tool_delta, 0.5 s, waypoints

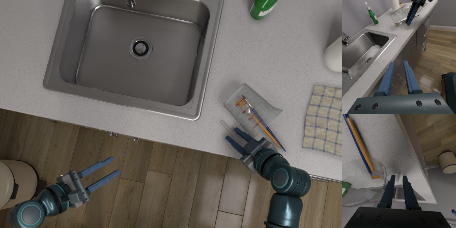R 165 1066 94, -39 78 49, -73 6 -68, 21. L -157 1017 10, 68 57 45, 43 18 -88, 26. Camera 1869, -1 99 14, 100 1 0

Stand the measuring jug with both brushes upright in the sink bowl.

R508499513499513502500
